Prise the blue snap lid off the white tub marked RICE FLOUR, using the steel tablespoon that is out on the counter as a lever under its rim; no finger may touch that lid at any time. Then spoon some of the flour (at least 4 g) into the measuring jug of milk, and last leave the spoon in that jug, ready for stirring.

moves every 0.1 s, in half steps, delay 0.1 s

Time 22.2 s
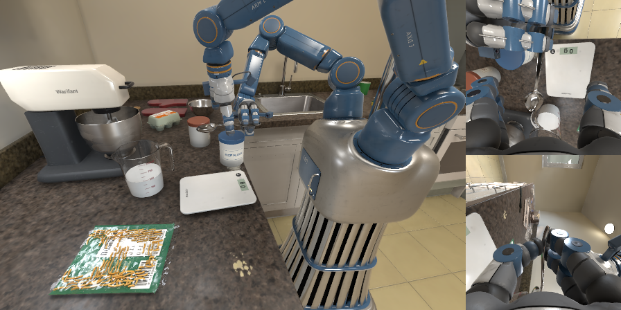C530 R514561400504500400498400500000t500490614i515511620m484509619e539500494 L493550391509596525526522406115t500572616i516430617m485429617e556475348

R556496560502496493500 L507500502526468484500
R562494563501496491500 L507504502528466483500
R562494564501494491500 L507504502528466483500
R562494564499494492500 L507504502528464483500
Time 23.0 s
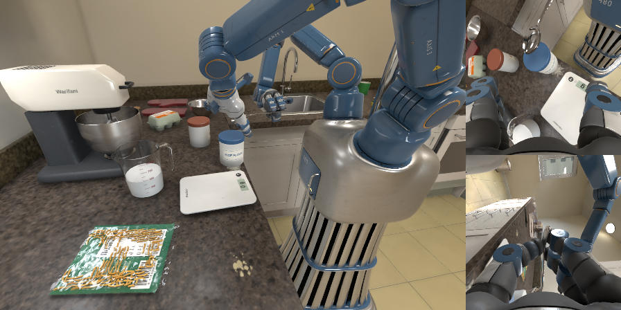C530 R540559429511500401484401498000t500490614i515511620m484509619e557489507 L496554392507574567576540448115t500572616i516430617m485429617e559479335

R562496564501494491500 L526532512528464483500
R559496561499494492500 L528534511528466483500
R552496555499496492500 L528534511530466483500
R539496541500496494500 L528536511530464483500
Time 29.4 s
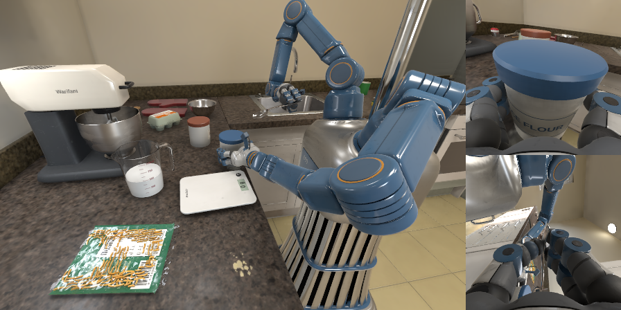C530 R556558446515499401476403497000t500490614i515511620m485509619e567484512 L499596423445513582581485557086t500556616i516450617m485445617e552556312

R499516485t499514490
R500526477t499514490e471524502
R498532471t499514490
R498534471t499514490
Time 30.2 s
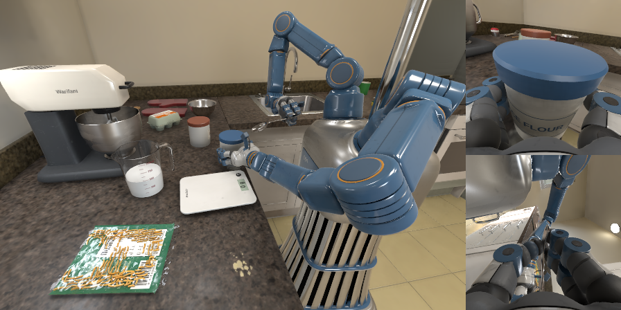C530 R554570437515499401476403497000t500490614i515510620m485509619e556498514 L499596423445513582581485557086t500556616i516450617m485445617e552556312

R493520498t499514490
R494514500t499514490
Rt499514490
Rt499514490
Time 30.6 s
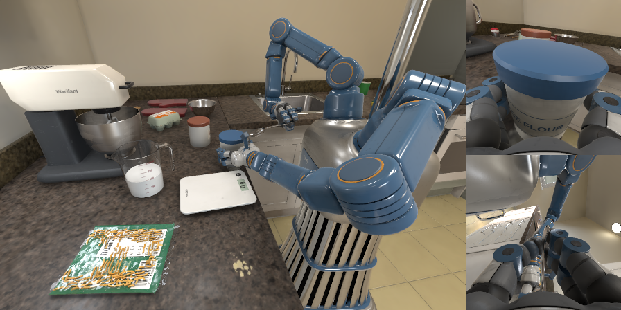C530 R553574437515499401476403497000t500490614i515510620m485509619e554501515 L499596423445513582581485557086t500556616i516450617m485445617e552556312

R502500499t499514490
Rt499514490
R500500500t499514490
R496500500500498500500t499514490i504478484
R493502498500494500500t499514490
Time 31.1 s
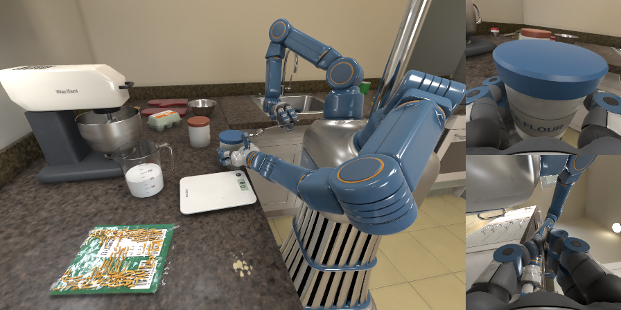C530 R553574437516499401476403497000t500490614i515510620m485509619e554502515 L499596423445513582581485557086t500556616i516450617m485445617e552556312

R490504495500492500500t499514490
R490504495498492501500t499514490
R492504496498494501500t499514490
R495502498500496500500t499514490
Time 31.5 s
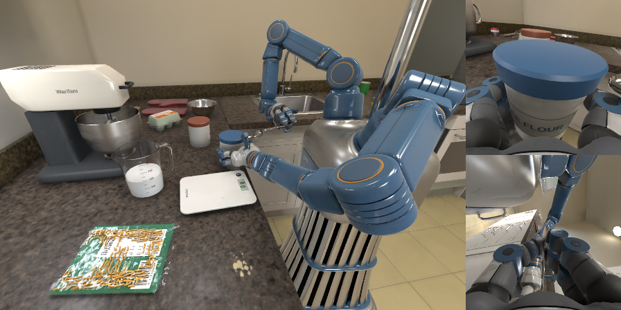C530 R550575436521499402476403496000t500490614i515510620m485509619e551503513 L499596423445513582581485557086t500556616i516451617m485445617e552556312

Rt499514490
Rt499513490
Rt499513490
Rt499513490
R500500500t499514490
R497500499t499514490
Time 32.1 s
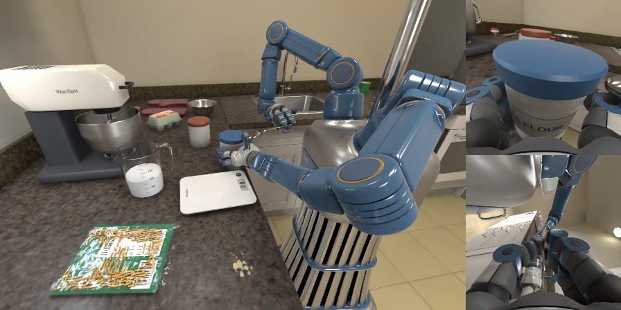C530 R550575436522499403476403496000t500489614i515510620m485509619e550503512 L499596423445513582581485557086t500556616i516450617m485445617e552556312

R493500498500498500500t499514490
R491500499t499514491
R491502499t499514491
R493506498498500505500t499514490
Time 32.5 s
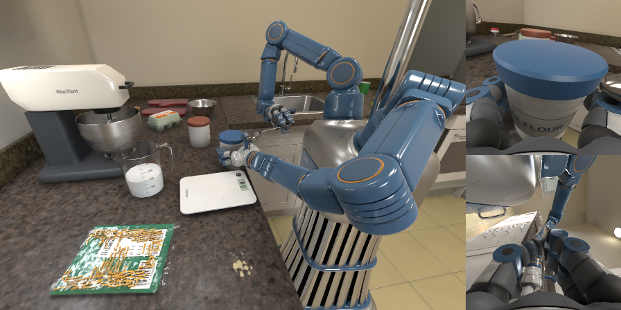C530 R548576436523499403476403495000t500489614i515510620m485509619e549504512 L499596423445513582581485557086t500556616i516451617m485445617e552556312

R497512499498500511500t499514490
R503522501496500518500t499514490
R504530500496500525500t499514490
R504534500496500529500t499514490e508538527
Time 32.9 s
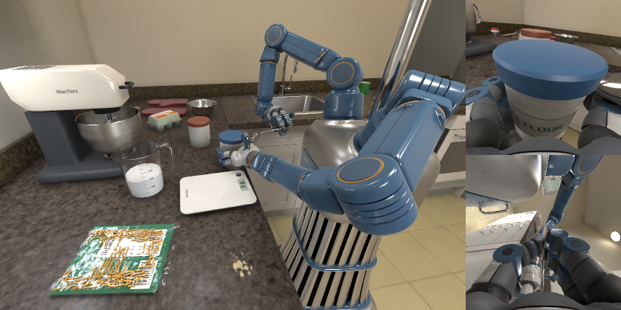C530 R548580436523499403486401498000t500489614i515510620m485509619e549509514 L499596423445513582581485557086t500556616i516450617m485445617e552556312

R504534500496500529500t499514490e518546536
R501532502496500529500t499514490e519546534 L503500501
R498534501496500529500t499514490e521546533
R496534500496500529500t499514490e522552530
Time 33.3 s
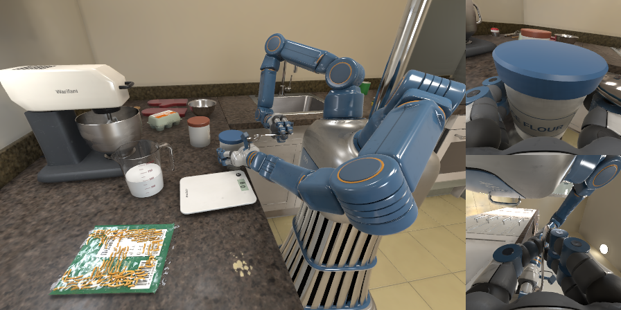C530 R549587436524501403508400501000t500489614i515510620m485509619e552520521 L499596423445513582581485557085t500556616i516450617m485445617e552556312

R496534500496500529500t499514490e533556537
R496530500497502527500t499514490e536558534
R496524500498502522500t499514490e534548528
R500500500500500504500t499514490e526524518
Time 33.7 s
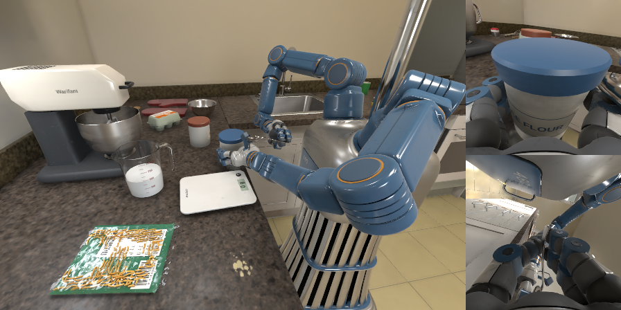C530 R548595436523503403529404504000t500489614i515510619m485509619e559532528 L499596423445513582581485557086t500556616i516450617m485445617e552556312

R503476501501500487500t499514490e519492512
R504462500504500475500t499514490e519480510
R504454500504500471500t499514490e521476509
R504452500505500468500t499514490e517468506
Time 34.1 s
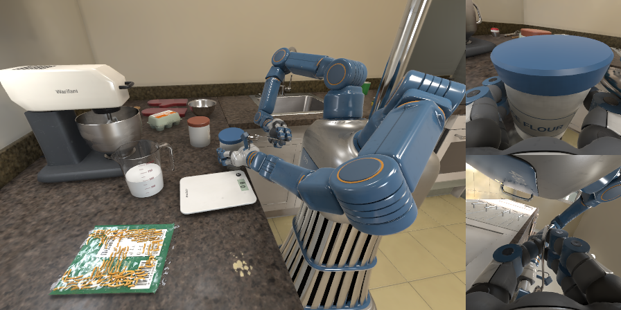C530 R548589436523502403518402503000t500489614i516510619m485509619e564529531 L499596423445513582581485557085t500556616i516450617m485445617e552556312

R504452500505500468500t499514490e511460500
R500450500503500469500t499514490
R497450499503500469500t499514490
R493452498505500468500t499514490
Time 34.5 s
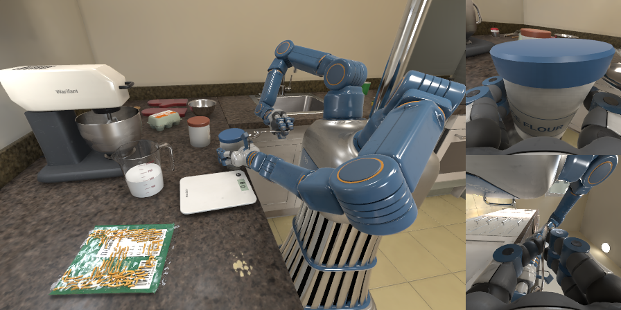C530 R549579436524500403493400499000t500489614i515510620m485509619e565519530 L499596423445513582581485557086t500556616i516450617m485445617e552556312

R490452497505500468500t499514490
R489454498504502471500t499514490
R491458499504502475500t499514490
R493466498501500480500t499514490
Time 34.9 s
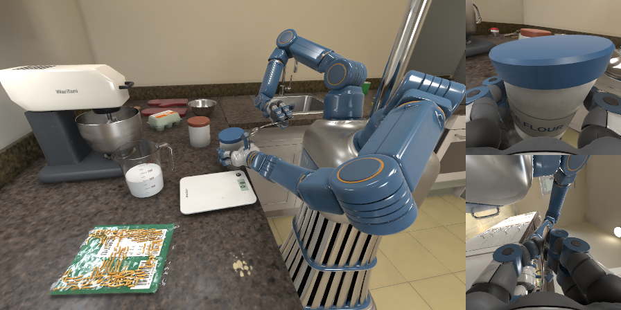C530 R546568435523499403470405494000t500489614i515510620m485509619e565508527 L499596423445513582581485557085t500556616i516450617m485445617e552556312

R493474498501500487500t499514490
R496484500500500494500t499514490
R498492501499500496500t499514491
Rt499514491
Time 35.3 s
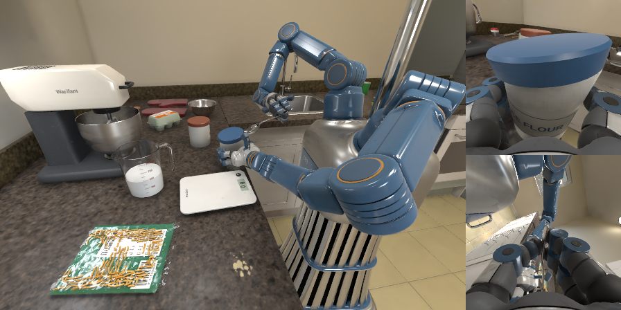C530 R545563435523497403461408493000t500489614i515510619m485509619e566505525 L499596423445513582581485557085t500556616i516450617m485445617e552556312

Rt499514490
hold
hold
R496494501503500497500
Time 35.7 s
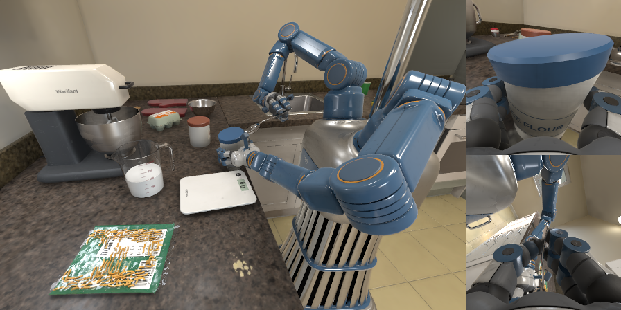C530 R545563435523497403461408494000t500489615i515510620m485509619e566505525 L499596423445513582581485557085t500556616i516450617m485445617e552556312

R491488503505500492500
R488484502507500489500
R486484503506500487500
R485488501505500490500
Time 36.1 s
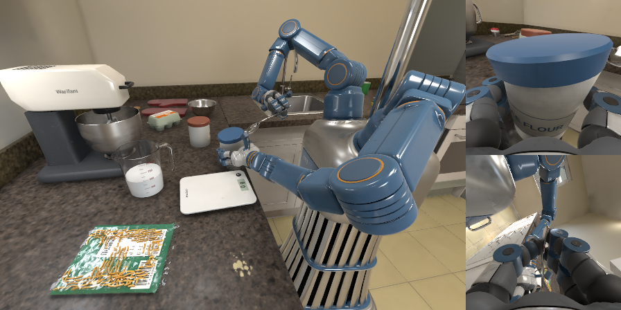C530 R543561436523499403454412490000t500489615i516510619m485509619e566501523 L499596423445513582581485557085t500556616i516450617m485445617e552556312

R487494499504500494500
R486494497500502496500
R488492496500502496500
R492492496
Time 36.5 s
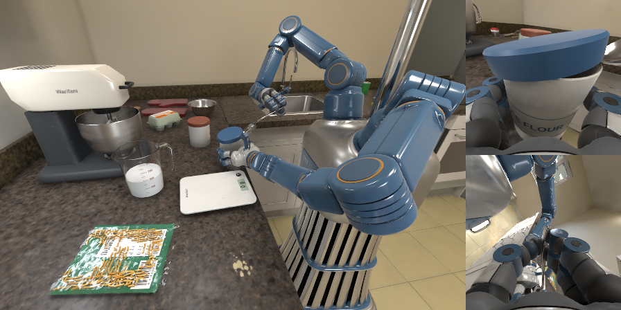C530 R540559435522500403449415489000t500489615i515510619m485509619e565499522 L499596423445513582581485557085t500556616i516450617m485445617e552556312

R495494498
R497496499500500500500
hold
hold
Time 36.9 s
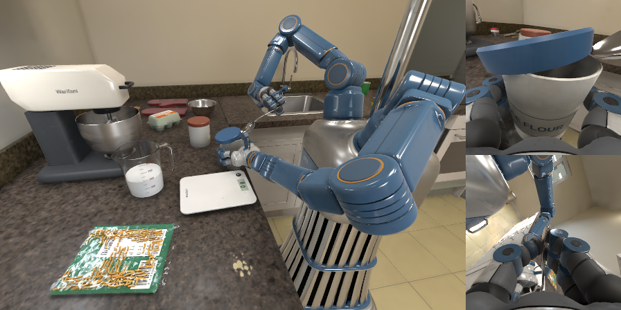C530 R539558435522500403449415488000t500489615i515510619m485509619e564499521 L499596423445513582581485557085t500556616i516450617m485445617e552556312

Lt500483499i499513499m500514500
Lt500494500i500505500m500505500
Lt500501500i500499500m500499500
hold
Lt500501500i500498500m500498500
Lt500501500i500498500m500498500
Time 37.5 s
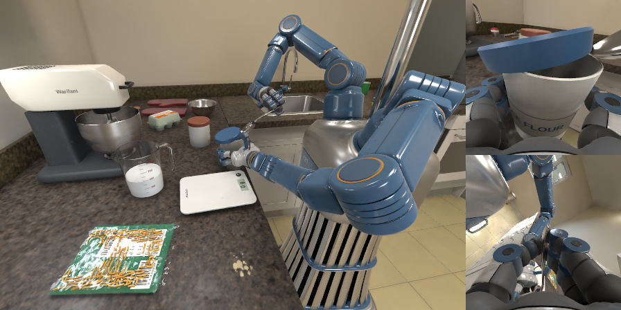C530 R539558435522500403449415488000t500489615i515510619m485509619e564499521 L499596423445513582581485557091t500559616i516448617m485443617e552556312

Rt499514490i503478484m500484489 Lt500505500i500492500m500494500
Lt500511500i500487500m500491500
Lt500512500i499483500m500488500
Lt500508500
Lm500494500
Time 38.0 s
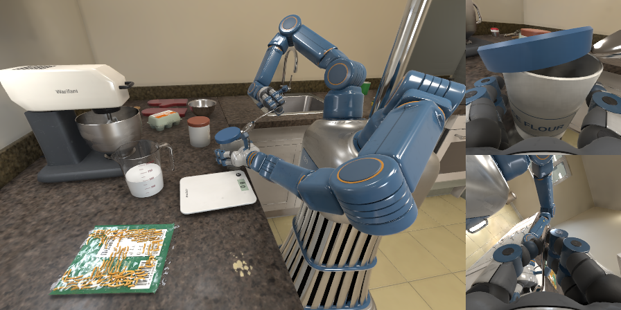C530 R539558435522500403449415488000t500489615i515510619m485509619e564499521 L499596423445513582581485557115t500570616i515433618m485432617e552556312

Lt500501500i500497500
Lt500501500
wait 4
L503498497
L507496491
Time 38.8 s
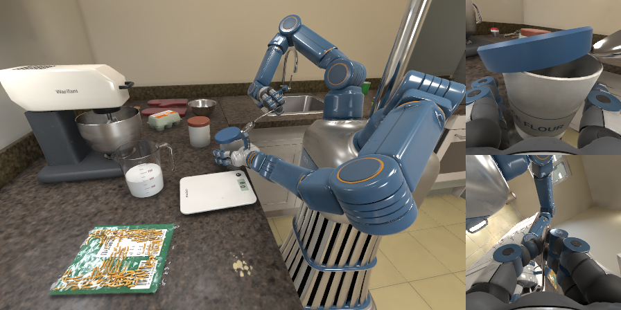C530 R539558435522500403449415488000t500489615i515510619m485509619e564499521 L499596423445513582581485557115t500572616i515430617m485429617e553556312

L515494477
L525490463e535492468
L533486451497500499500e545482460
R502498499500500500500 L539482445494500500500e553470453
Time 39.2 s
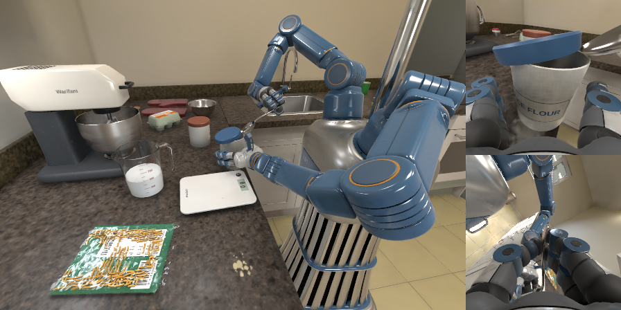C530 R539558435522500403449415488000t500489615i515510619m485509619e564499521 L503595417445514582581485557115t500572616i515430617m485429617e559553305

R500498500 L544474435492500501500
R497494499501500497500 L546470428490502502500
R492488496502500493500 L535468423488502502500e588456450
R487484494501502491500 L521470424490504502500e613504454
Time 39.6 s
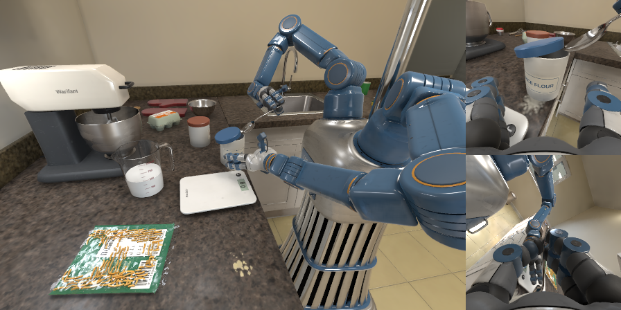C530 R538557435522500403447416487000t500489615i515510619m485509619e564498520 L513589402445519581581490558115t500572616i515430617m485429617e576543294

R485484495501502491500 L501476434494502500500e637598473
R485486495502500493500 L485482437494498500500e631648503
R483488495502500493500 L481482437494498500500e590610518
R478490493501502491500 L481478430496502500500e552552513
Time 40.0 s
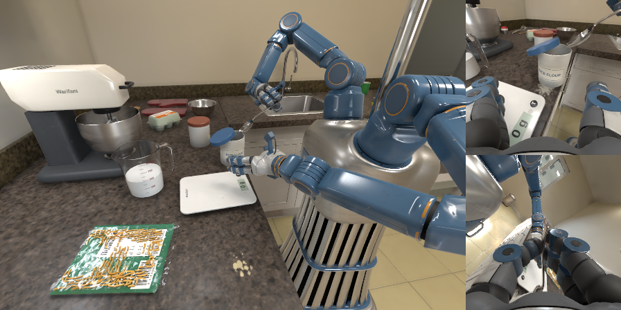C530 R535554433522500402442420487000t500489615i515510619m485509619e563496519 L512584386445524580581493558115t500572616i515430617m485429617e602565293

R471490491502502489500 L476474419495502498500e533524507
R466488489502500489500 L474470414494502500500e520504501
R468488488502500489500 L474472412494502500500e510496498
R468488488502502489500 L474472412493502498500
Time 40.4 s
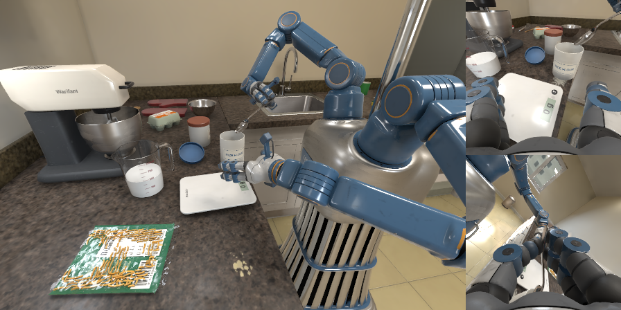C530 R528551431521500402435426486000t500489615i515510619m485509619e560496516 L507578368446528580582496557115t500572616i515430617m485429617e607567293

R466488489503502490500 L474470412494500500500
R469490490501502491500 L474470412494500500500
R473490491501502491500 L474472412494500500500
R481492494502502493500 L477476425494502500500
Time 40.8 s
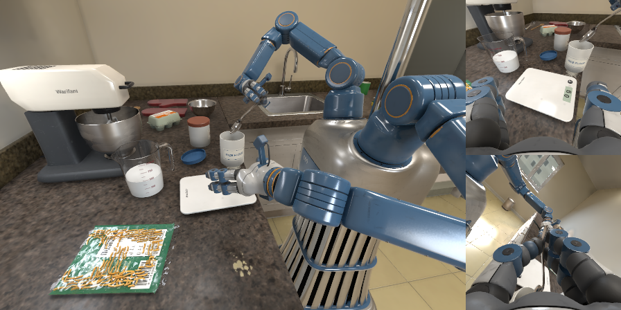C530 R521549429520500402429431485000t500489615i515510619m485509619e557496514 L501571347447532578582498557115t500572616i515430617m485429617e605564292

R492496496 L481480443494502500500
L489488466
L498496488
hold
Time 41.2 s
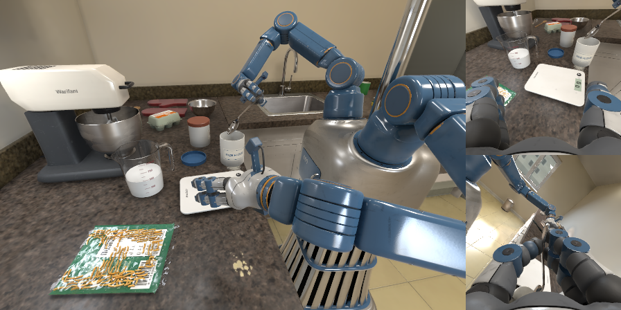C530 R519548428520500402427433485000t500489615i515510619m485509619e556496513 L498568337448534578583500556115t500572616i515430617m485429617e603561291

hold
R500500500
hold
R501498497499502498500
R499496492502510495500
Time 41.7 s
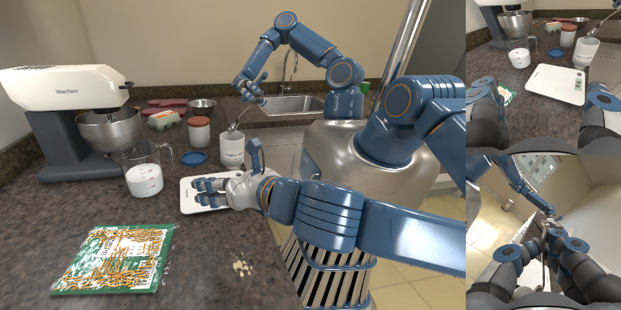C530 R519548428519500402427433486000t500489615i515510619m485509619e556496513 L498568337447534578583500556115t500572616i515430617m485429617e603561291

R498494484504520492500
R497490475504528488500
R498490473505532485500
R498490473505534485500
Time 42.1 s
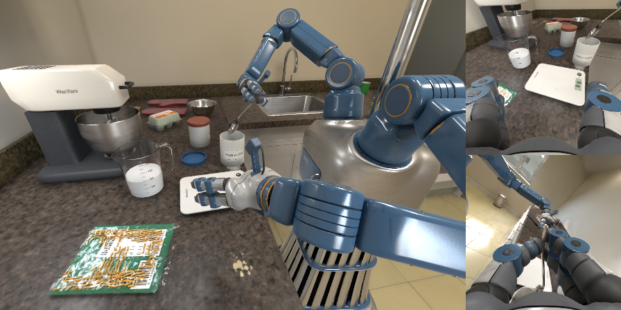C530 R518547424503502400420440497000t500489615i515510619m485509619e561491514 L498568337447534578583500556115t500572616i515430617m485429617e603561291

R495494474505532483500
R491504482502526482500
R488516490502518482500
R484530497499510479500
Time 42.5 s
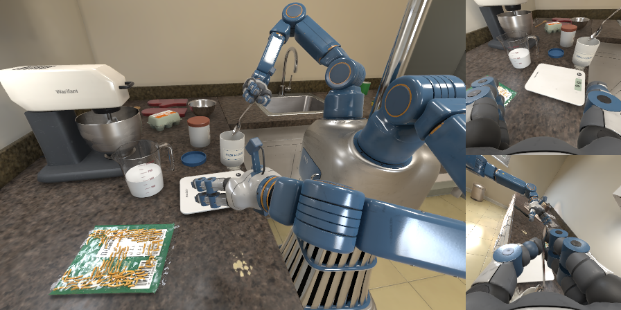C530 R517547419481506402414451514000t500489615i515509619m485509619e563490514 L498568337447534578583500556115t500572616i515430617m485429617e603561291

R482536503496506478500
R481538505497504480500
R485540506498504484500
R493540505500502489500
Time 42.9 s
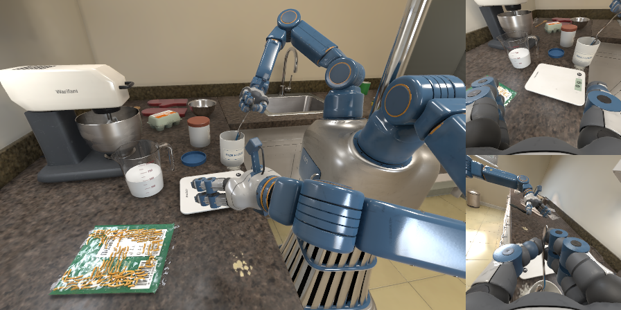C530 R513555419478507403408465518000t500489615i516509619m485510619e558497515 L498568337447534578583500556115t500572616i515430617m485429617e603561291

R497538503501500497500
R501536504500500504500
R503536503502498510500t499515489m498483489
R506532504504496516500
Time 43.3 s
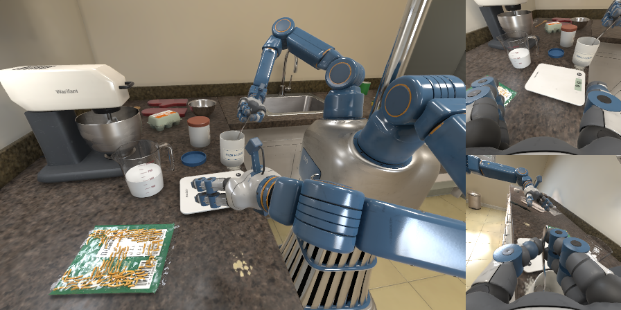C530 R512564420478507403408466519000t500489615i516509619m485510619e554505517 L498568337447534578583500556115t500572616i515430617m485429617e603561291

R508530504503496518500
R508526504504496522500
R505522502505496526500
R505518502503496526500
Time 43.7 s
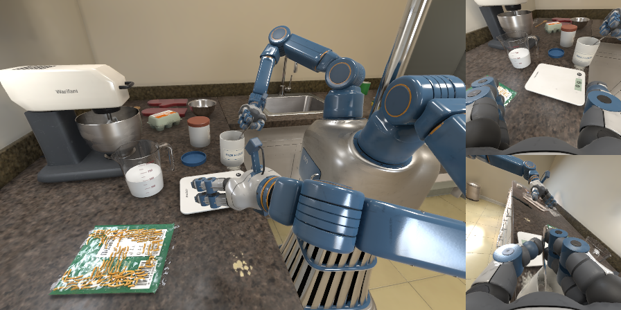C530 R514571421480507402414451515000t500489615i516509619m485510619e553511519 L498568337447534578583500556115t500572616i515430617m485429617e603561291

R505514502503496526500
R507510502503496526500
R511506500503494526500
R517500500506494528500
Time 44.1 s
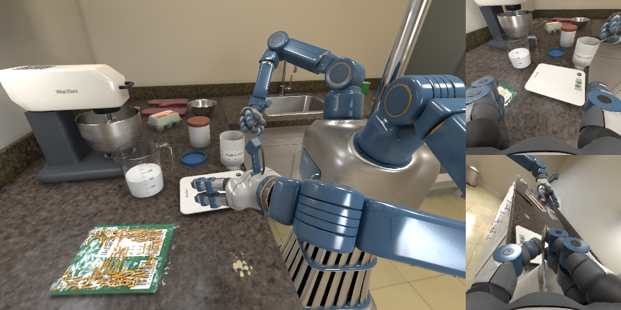C530 R515574421482505402425434511000t500489615i516509619m485510619e553515520 L498568337447534578583500556115t500572616i515430617m485429617e603561291

R521496499504496528500
R523494498502498527500
R523494498498500529500e512516515
R525492497492504531500e517532522
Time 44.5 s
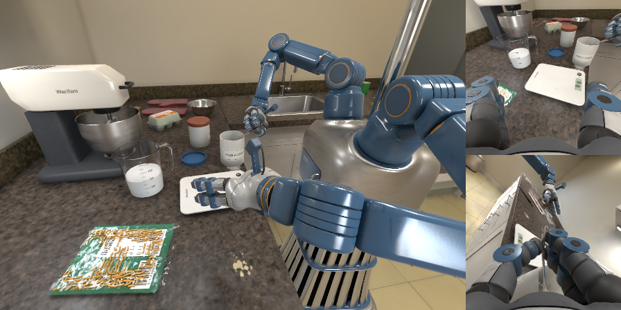C530 R520573421483503401441420507000t500489615i516509619m485510619e555517523 L498568337447534578583500556115t500572616i515430617m485429617e603561291

R523490498490506529500e520542525
R523488498489506528500e518540521
R523486498491504527500e517532517
R523484498496500525500
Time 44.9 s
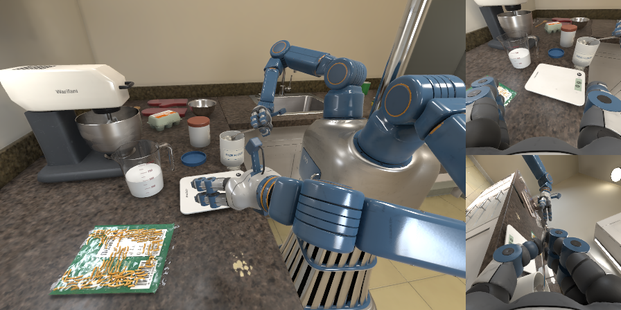C530 R525571420480492402460410516000t500489615i516509619m485510619e560526528 L498568337447534578583500556115t500572616i515430617m485429617e603562291

R521480499501498521500
R520476501503496520500
R517478500503496518500
R513484500500498513500
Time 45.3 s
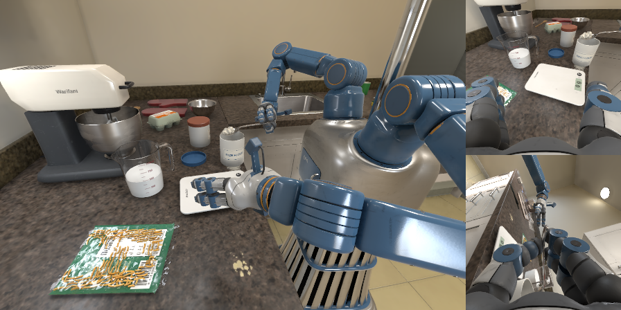C530 R529566421483489402476404515000t500489615i516509619m485510619e562523529 L498568337447534578583500556115t500572616i515430617m485429617e603561291

R509490501501498508500
R504496500t499515489i502480485m499483488
hold
hold
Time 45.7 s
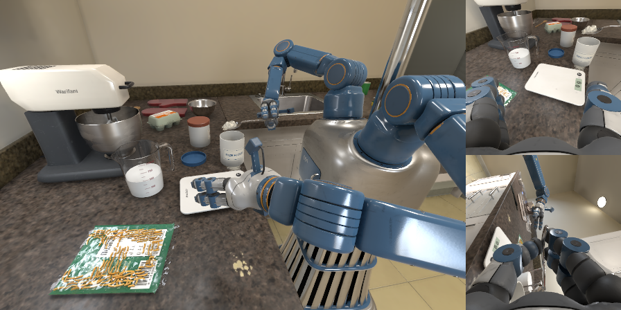C530 R531565420484489402480403514000t500489615i515509619m485509619e563522529 L498568337447534578583500556115t500572616i515430617m485429617e603561291

hold
hold
hold
hold
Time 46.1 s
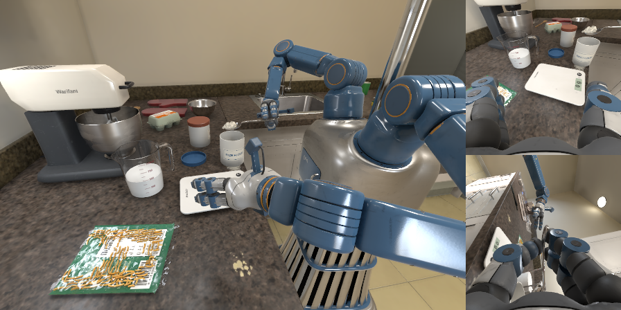C530 R531565420484489402480403514000t500489615i515509619m485509619e563522529 L498568337447534578583500556115t500572616i515430617m485429617e603561291

R487494488500502500500
R469488473502504499500
R451484459503504501500
R441480449503504501500
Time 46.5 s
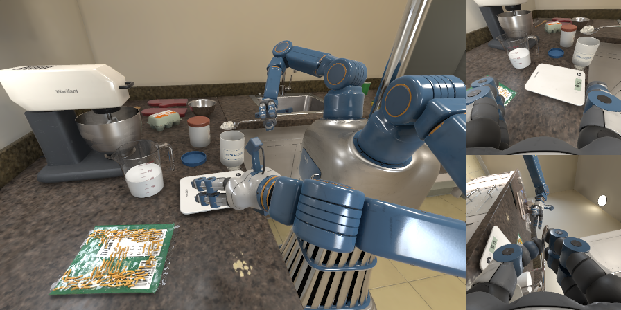C530 R526563416483490402480403514000t500489615i515509619m485509619e558524527 L498568337447534578583500556115t500572616i515430617m485429617e603561291

R437476444504506499500
R435476445504506499500
R435478445504506499500
R434482443504508499500
